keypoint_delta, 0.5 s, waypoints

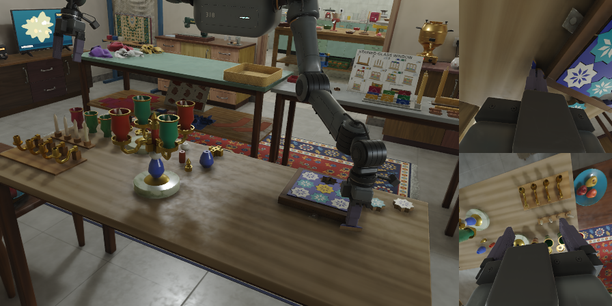R -549 248 1255, -13 95 -28, -86 3 51, 94. L 377 574 829, 0 100 0, 15 0 99, 3. Base. Camera 605, 2 42 91, 100 -6 0

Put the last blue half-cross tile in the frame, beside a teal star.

R500500500 L499504495500501503499501495 B500500500
